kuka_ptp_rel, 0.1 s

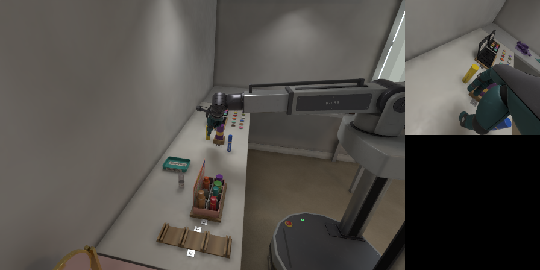R joints -1 84 154 -38 -76 97, 732 -100 903, 15 1 -99, 6 -100 0, 42, tips 15 19 122, 24 76 123, 7 76 123, -9 32 78, -19 32 70. Torso joints 670. Base. Camera 602 887 1391, 15 -88 -46, -98 -18 2

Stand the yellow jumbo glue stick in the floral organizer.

PTP_REL {A1 2.17, A2 0.11, A3 6.9, A4 0.47, A5 1.49, A6 -3.19}
GRIP(41.7)
